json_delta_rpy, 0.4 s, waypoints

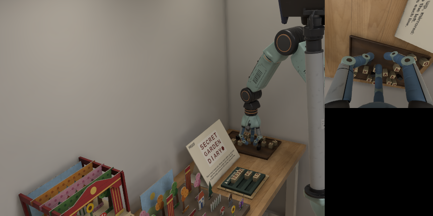R 454 79 68, 0 1 -100, 97 25 0, 28, tips 0 -22 146, 19 11 147, -20 11 147. Base. Camera -822 1017 943, 86 -33 -39, -40 -91 -10

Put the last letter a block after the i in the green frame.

{"arm": {"position": {"x": 77.6, "y": -48.9, "z": -4.6}, "rotation": {"roll": -0.2, "pitch": -0.2, "yaw": 30.3}, "thumb": {"thumb_x": 0.0, "thumb_y": -0.1, "thumb_z": 0.0}, "index": {"index_x": 0.6, "index_y": 0.0, "index_z": 0.0}, "middle": {"middle_x": -0.6, "middle_y": -0.1, "middle_z": -0.1}}}
